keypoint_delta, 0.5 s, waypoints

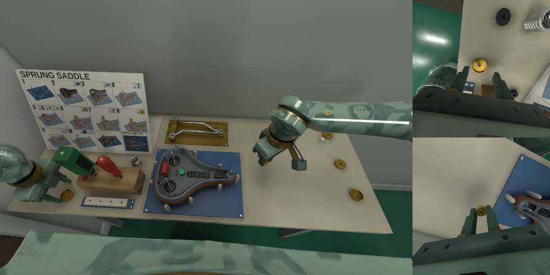R 187 505 255, 0 100 0, -86 0 -51, 21. L -470 579 181, 0 100 1, 5 -1 100, 54. Base. Camera 615, 0 83 56, 100 0 0

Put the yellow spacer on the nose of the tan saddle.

R404481471495499497503499502 L500500500 B500500500
